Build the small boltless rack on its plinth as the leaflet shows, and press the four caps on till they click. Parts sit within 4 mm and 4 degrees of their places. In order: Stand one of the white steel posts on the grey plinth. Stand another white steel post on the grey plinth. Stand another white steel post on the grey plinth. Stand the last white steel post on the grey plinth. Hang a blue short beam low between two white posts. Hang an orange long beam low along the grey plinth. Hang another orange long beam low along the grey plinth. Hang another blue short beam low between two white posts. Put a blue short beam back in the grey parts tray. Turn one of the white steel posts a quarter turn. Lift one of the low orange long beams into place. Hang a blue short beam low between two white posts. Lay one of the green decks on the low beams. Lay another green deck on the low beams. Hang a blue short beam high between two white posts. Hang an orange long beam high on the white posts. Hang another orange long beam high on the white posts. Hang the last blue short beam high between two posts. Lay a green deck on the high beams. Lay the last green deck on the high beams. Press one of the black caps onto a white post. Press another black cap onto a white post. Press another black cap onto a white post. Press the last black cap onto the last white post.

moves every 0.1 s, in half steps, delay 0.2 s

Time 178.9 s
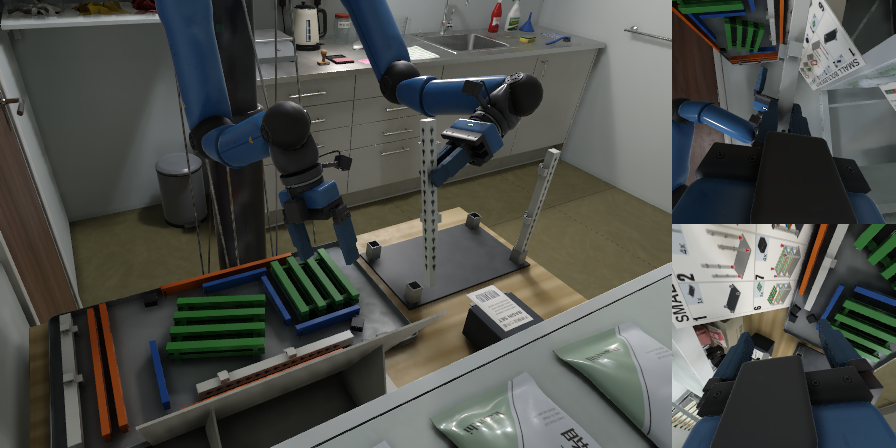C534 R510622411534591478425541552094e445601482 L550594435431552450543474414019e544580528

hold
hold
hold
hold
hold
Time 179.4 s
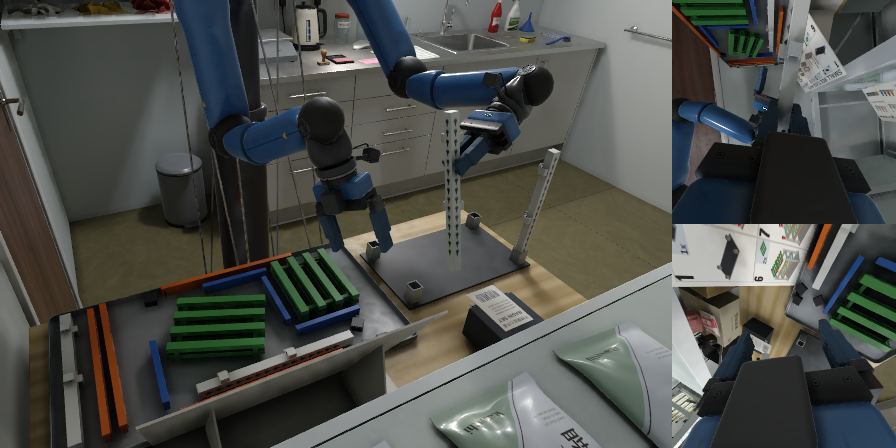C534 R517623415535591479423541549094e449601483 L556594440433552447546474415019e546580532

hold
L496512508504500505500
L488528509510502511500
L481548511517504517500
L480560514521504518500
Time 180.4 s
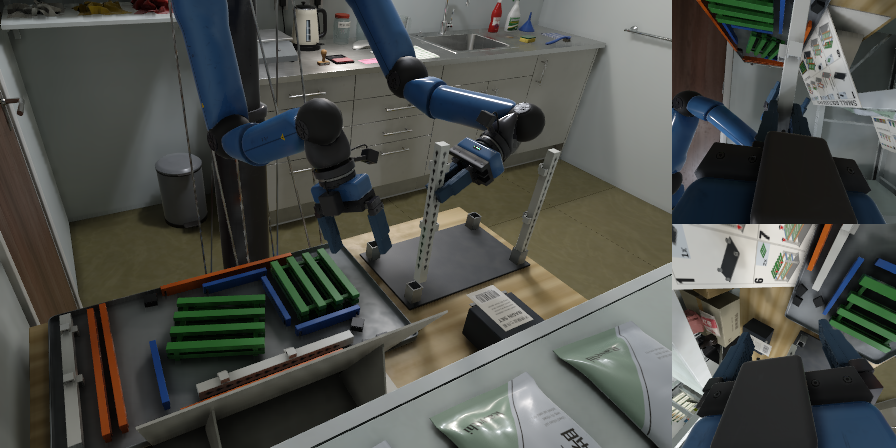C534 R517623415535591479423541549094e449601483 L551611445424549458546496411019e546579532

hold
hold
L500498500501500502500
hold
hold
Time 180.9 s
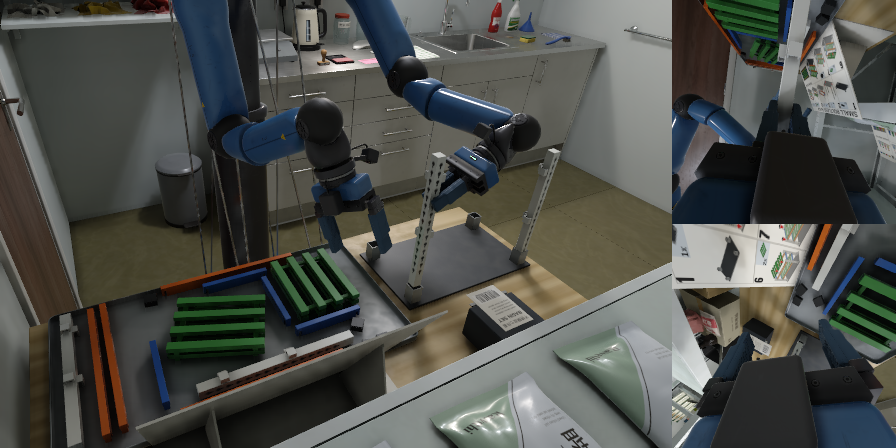C534 R517623415535591479423541549094e449601483 L551615446423550460546499411019e546579532

hold
hold
hold
hold
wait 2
L498498501
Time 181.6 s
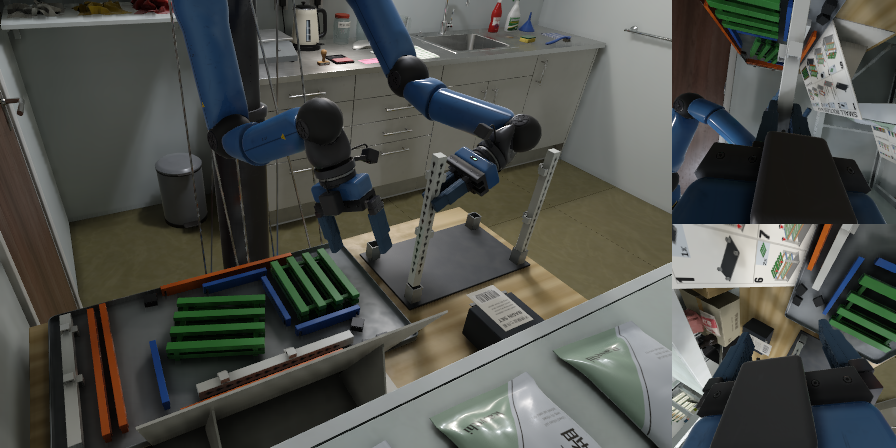C534 R517623415535591479423541549094e449601483 L551615446423550460546500411019e546579531

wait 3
L501498504501498497500
L504500505
L502504506
L501508502500498500500
L500510500
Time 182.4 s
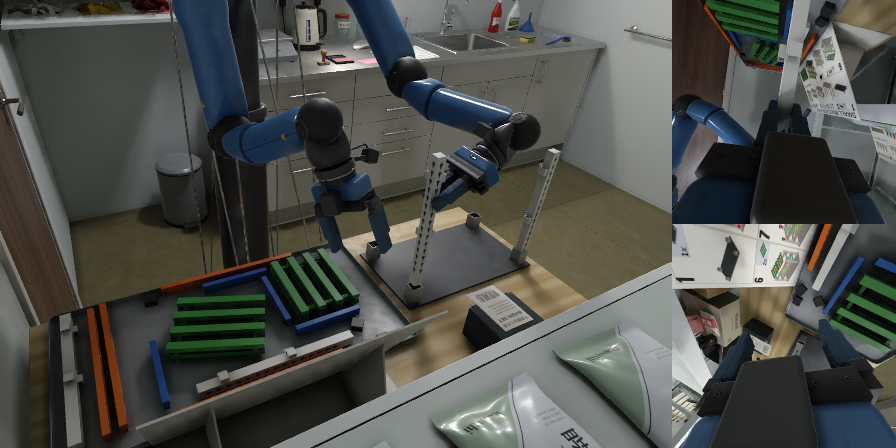C534 R517623415535591479423541549094e449601483 L551616446424551460547500412019e546580532

L498510501
L499510503
L499512503
L500518500
L500522500
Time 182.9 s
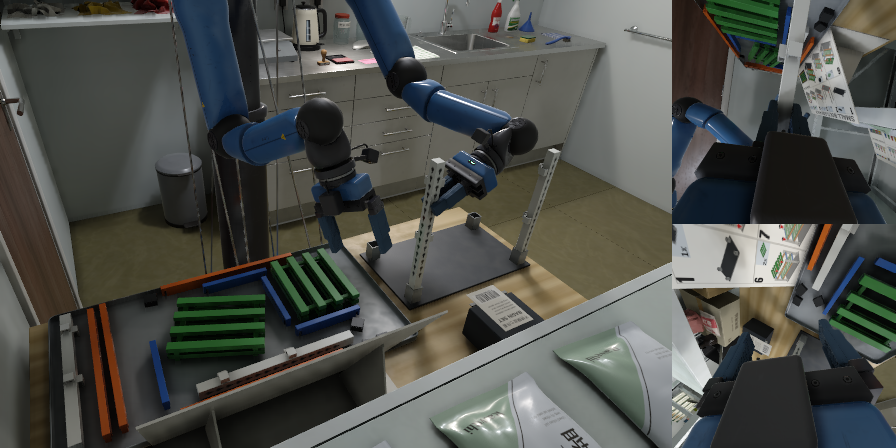C534 R517623415535591479423541549094e449601483 L551619446424551459548500412019e546580532

L500524500
L500526500
L500522500
L500516500
L500510500
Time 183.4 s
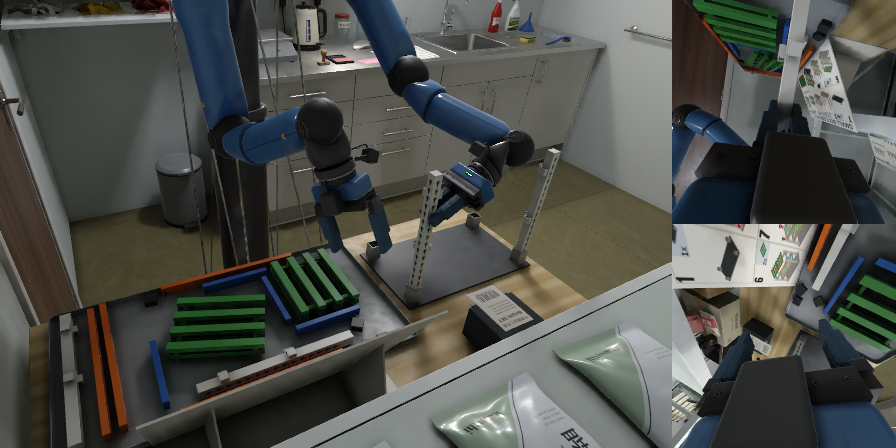C534 R517623415535591479423541549094e449601483 L551626446424551459548500412019e547579531

L500506500
hold
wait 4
L498500501500500500510
hold
hold
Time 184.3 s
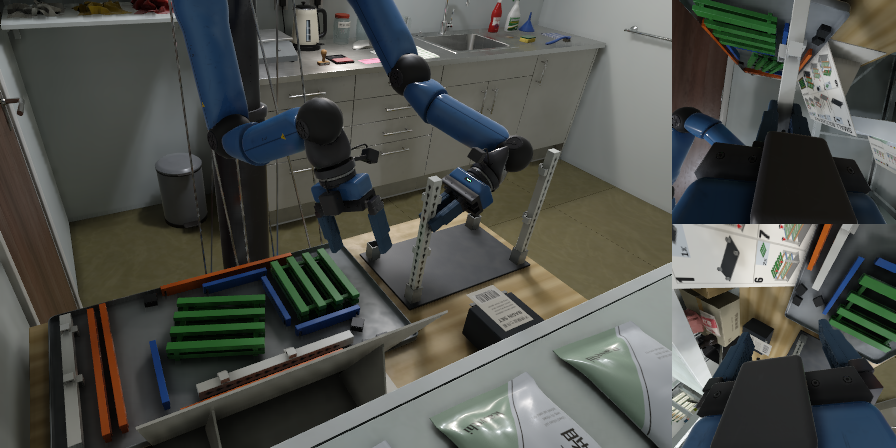C534 R517623415535591479423541549094e449601483 L551628446424551459548500412019e547578531

hold
hold
hold
R492506496503502501460 L508496505
R479520490509506501460 L524490514
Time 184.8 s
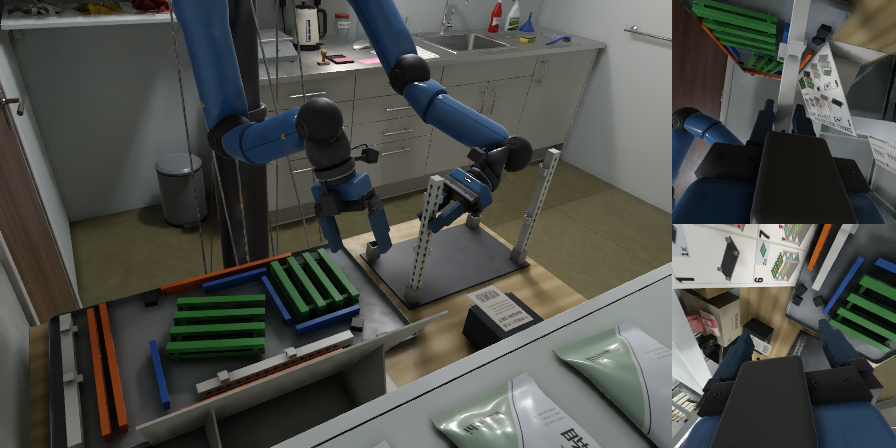C534 R517623415535591479423541549094e449601483 L551628446424551459548500412029e547578531

R463540480516510503460 L542484523
R444560469525516504500 L553482529499502498500
R429576462532522505500 L550486533493510492500
R418584457534526505460 L538494539484524478500
R416588456536528504462 L520504542476536468500
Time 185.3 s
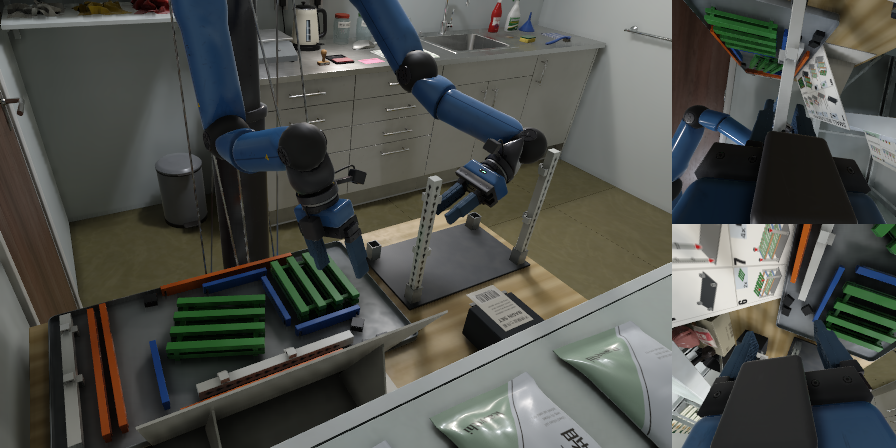C534 R505636409531595493429528565067e446601479 L562624453424552460545497411029e553575532

R414586457535530502500 L504512539471544462500
R420582461529530502500 L490518536468548460500
R433578469522528503500 L485518535469548462500
R454566479516520503500 L483518536470550464500
R477550489509510501500 L482520538470550464500
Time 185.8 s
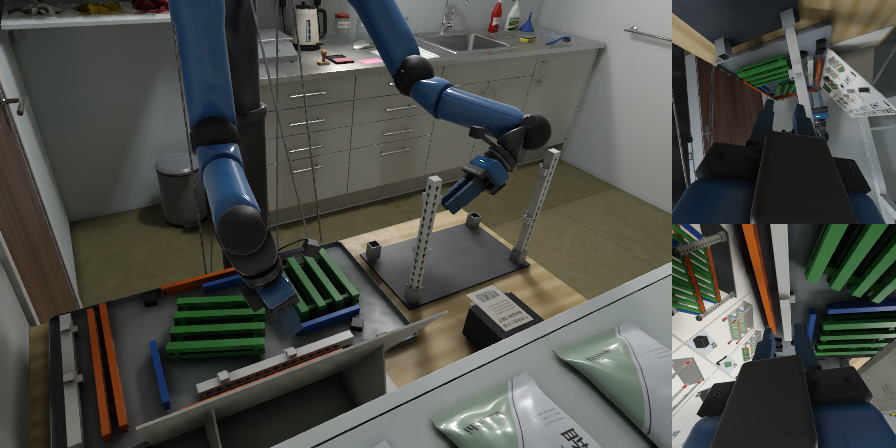C534 R485657399530595512448506585029e443598469 L564627462431566472505466406029e550580536

R492530496 L480522539468552465500
L476522539470552464500
R501500502 L474522539472552465500
L473522542472554465500
R498500501 L473522544475556467500
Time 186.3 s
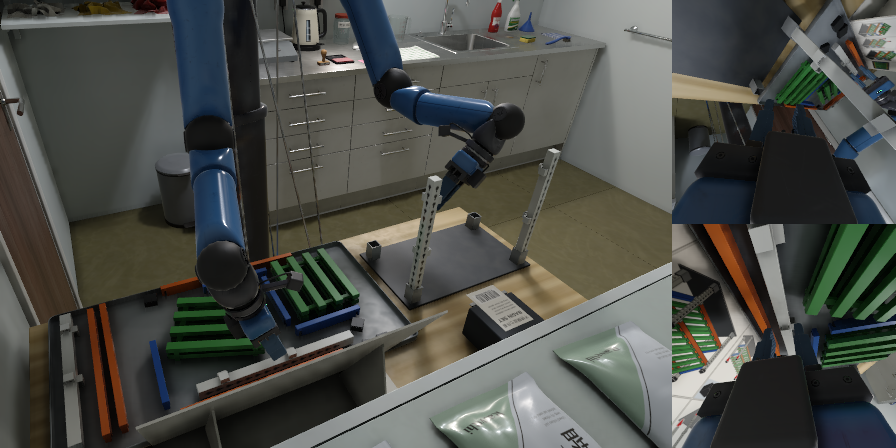C534 R481667397530594516454500589029e442595463 L558634474447582481444449435029e537592545

L474524546478556468500
R500500500 L473524548480558469500
L474522552482560468500
L473522555485562469500
L474522556488562473500
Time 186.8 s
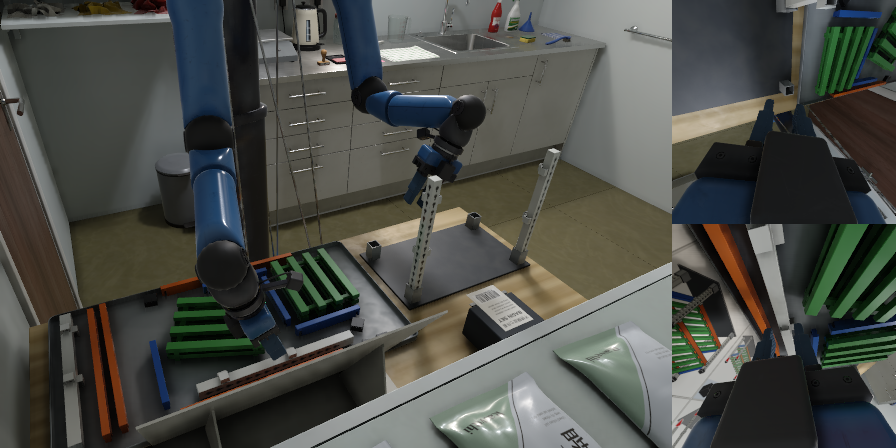C534 R480667397530594516454500589029e442595463 L551640487466593486408464487029e524600558

L476522558489562474500
L477522560490564474500
L480520561492564473500
L482520562493564475500
L484520561493564475500
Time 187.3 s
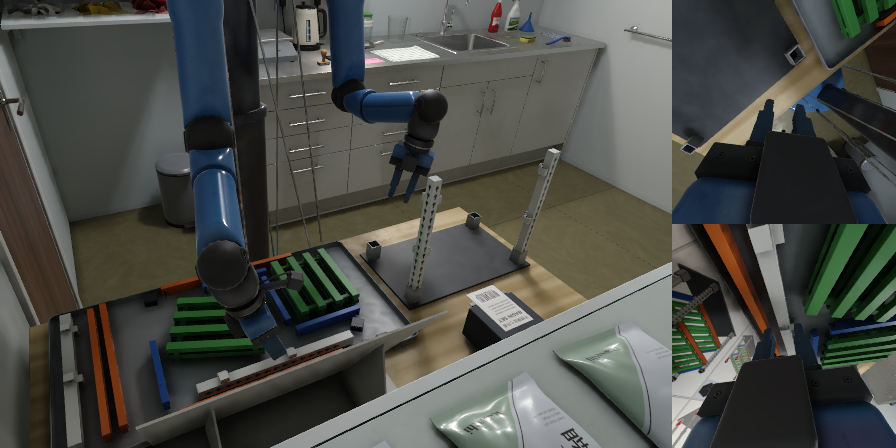C534 R480667397530594516454500589029e442595463 L545645501482598491409487540029e513604570

L484518561496566476500
L486518561497566475500
L490518559497564475500
L493516558500564477500
L493514556502566476500
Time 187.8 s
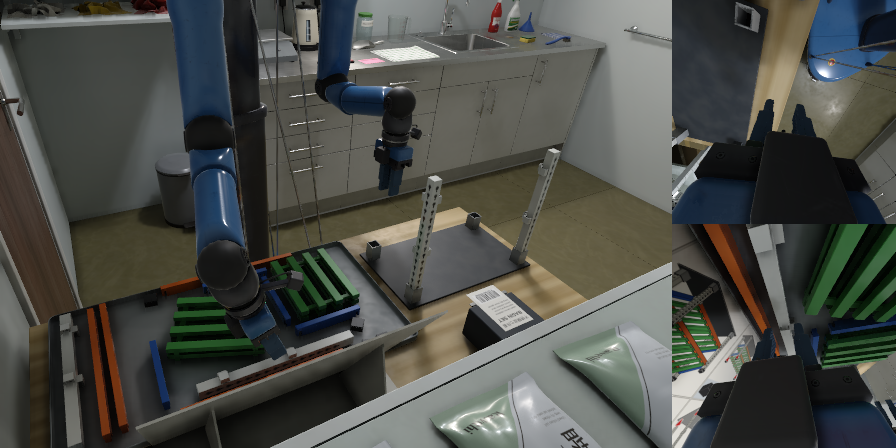C534 R480667397530594516454500589029e442595463 L541651518501600491449508586029e501605589

L495512555504566475500
L497510555504564475500
L497510550504560477500
L499508543505554479500
L499504532506542483500
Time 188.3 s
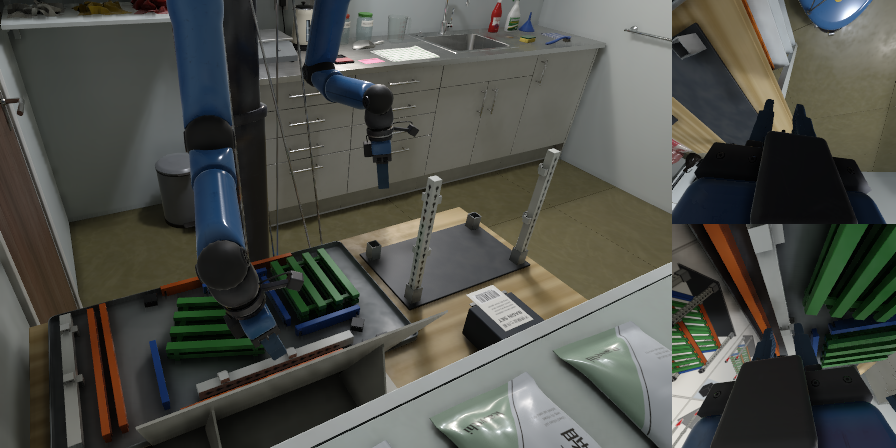C534 R480667397530594516454500589029e442595463 L540654533517598488510510599029e491600608

L499502522505530490500
L500502511502518495500
L499500504501506497500
hold
hold
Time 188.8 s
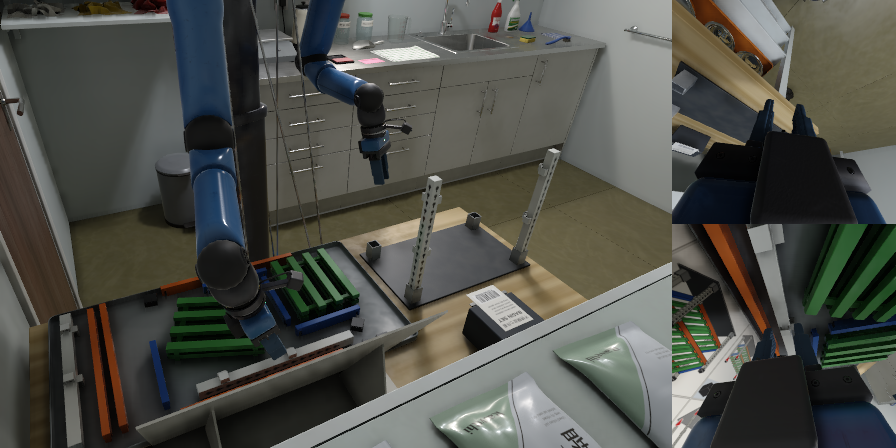C534 R480667397530594516454500589029e442595463 L539655540524596485541504591029e485595617

hold
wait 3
R500512500
R499526498
R499532498
R500534500
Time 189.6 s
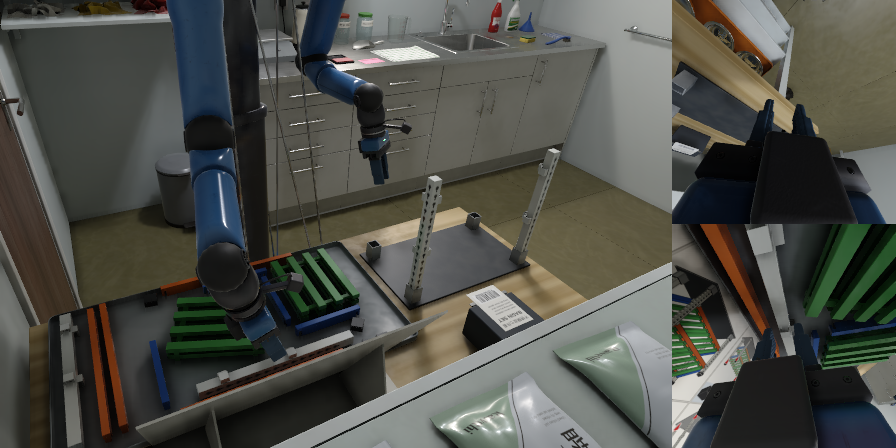C534 R480670397530594516453500589029e442595462 L539655540524596485540504591029e485595617

R500532500
R500528500
R500520500
R500512500498502501471
R500506500
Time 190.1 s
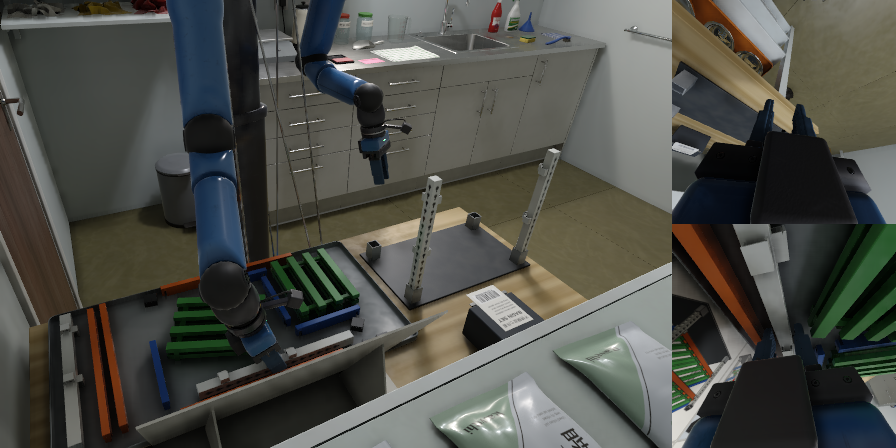C534 R480678397530594516453500589029e443593459 L539655540524596485540504591029e485595617

R500502500500500500500
hold
hold
hold
R500496500
R500478500
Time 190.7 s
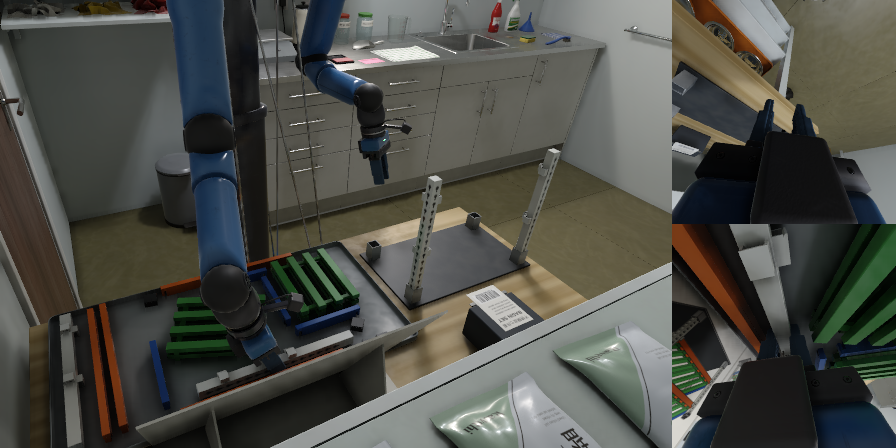C534 R480679397530594515454500589019e443593459 L539655540524596485540504591029e485595617

R500456500
R503434501499498498500 L501500502
R507422506496492495500
R523432515487476483500
R537452525479460472500
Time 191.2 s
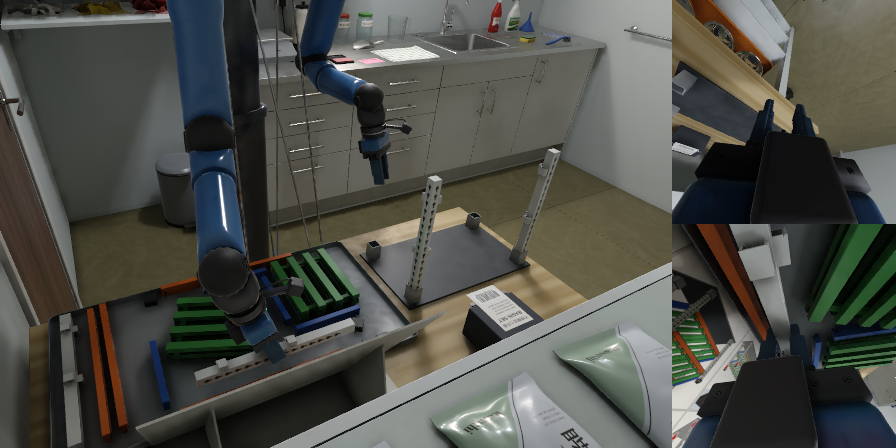C534 R481666397531594514452503588019e442596464 L540655540524596486540504591029e485595617

R543468531471454466500
R548474533465452464500
R550474539464450464500
R551472541462452467500
R553470545459454468500
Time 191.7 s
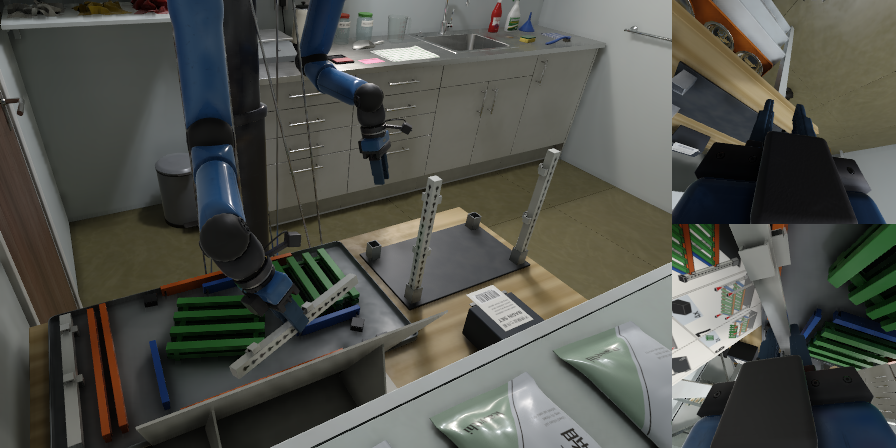C534 R493656405554584507427542554019e439601477 L540655540524596485540504591029e485595617

R555468546456454467500
R556466550457454469500
R555464552455456470500
R554462555452458468500
R554460559452460468500
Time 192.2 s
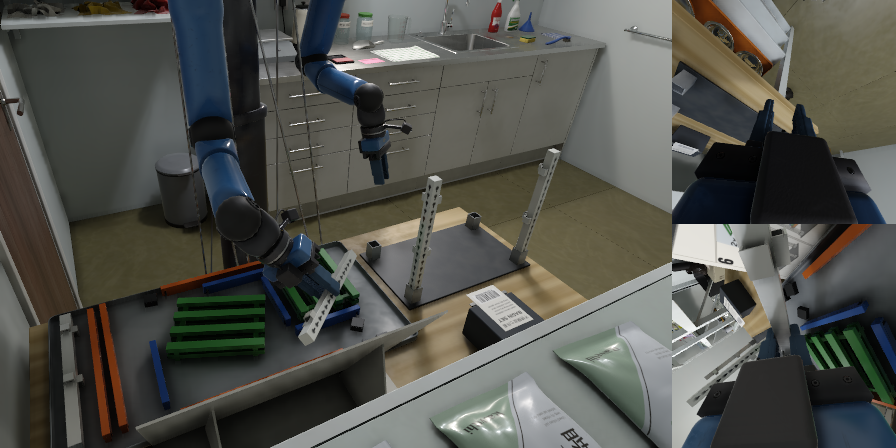C534 R508647418574568503432574496019e436604491 L540655540524596485540504591029e485595617

R555458563450460469500
R554456567449462470500
R553454570449464470500
R553454574448466468500
R555454580446466469500
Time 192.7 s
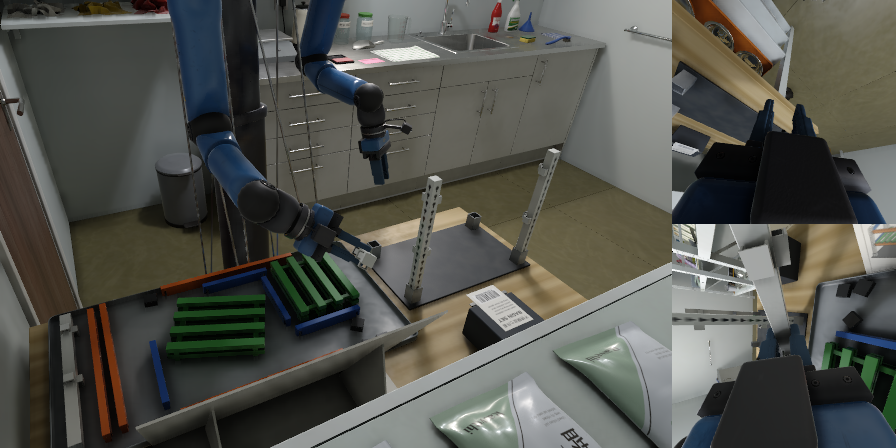C534 R524636436588547505466572440019e432605502 L540655540524596485540504591029e485595617

R558454588446466469500
R563456596448466468500
R568462603451468471500
R576470604459470476500
R585482603468470482500
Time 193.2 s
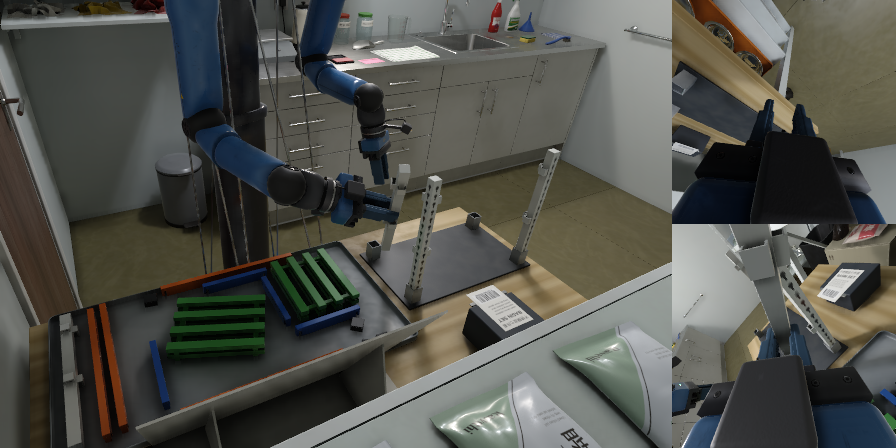C534 R541624460595525516506536407019e428605507 L540655540524596485540504591029e485595617

R591492599479472489500
R595500595486476497500
R598504592489480500500
R598506592490482502500
R598508592488482502500
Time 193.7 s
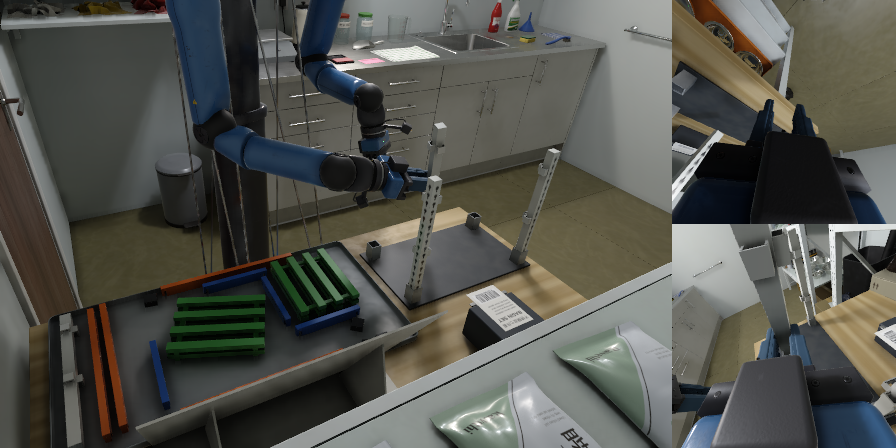C534 R563622485592521532530516406019e435605501 L540655540524596486540504591029e485595617

R597508590489484504500
R599508590487486505500
R596508586487488505500
R588508578488492507500
R575508566488494507500
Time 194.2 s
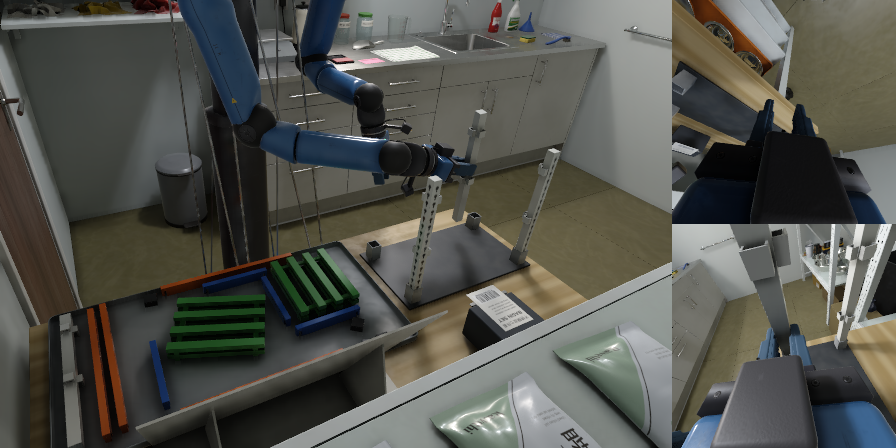C534 R593625512585528544544505410019e464599498 L540655540524596485540504591029e485595617

R554504548491496503500
R534502530492498503500
R516500515
hold
hold
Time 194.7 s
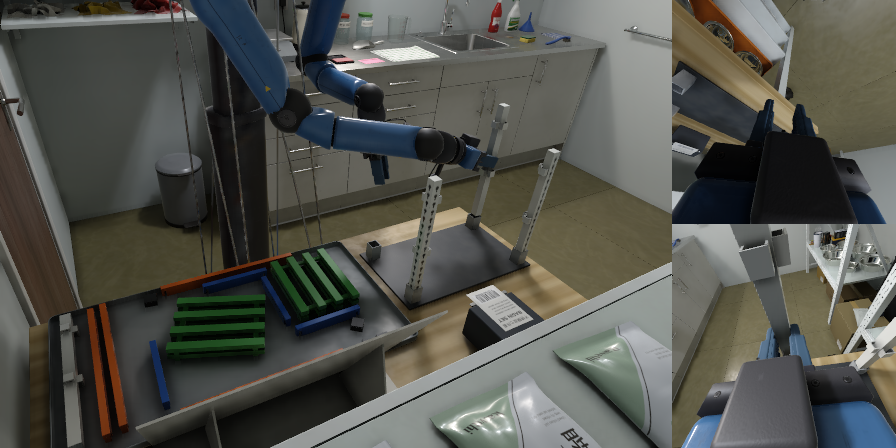C534 R606627523583534544547500412019e478592501 L540655540524596485540504591029e485595617

hold
hold
hold
hold
R496496501502502499500
R493496505503502497500
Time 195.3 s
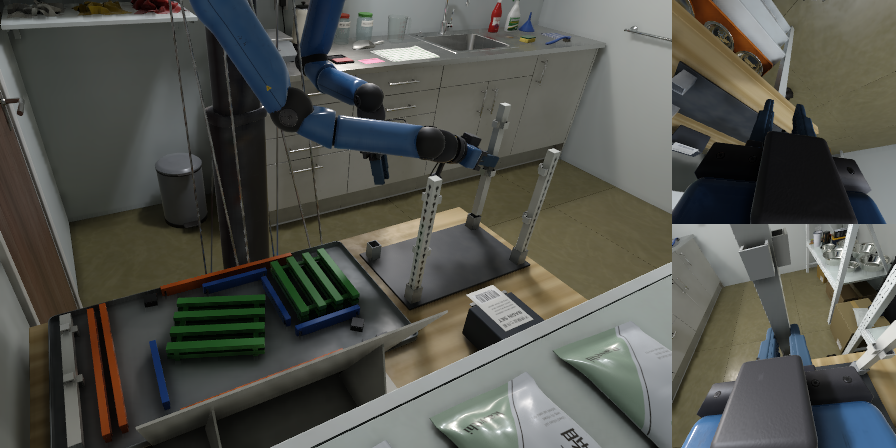C534 R606627523583535544547500412019e479592501 L540655540524596485540504591029e485595617

R493502505
R496508501
R500508500
R502508499
R500510500
